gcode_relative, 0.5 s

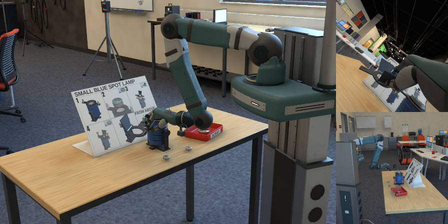R 377 -318 161, 51 -51 -69, 45 -53 72, 0, tips 14 38 124, 21 49 125, 4 54 125. Base. Camera 846 1191 745, -33 -89 -31, -94 35 -2

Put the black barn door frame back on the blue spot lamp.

G91 G1 X-68.6 Y-51.7 Z58.4 A-1.2 B-2.0 C-11.3 S0.2
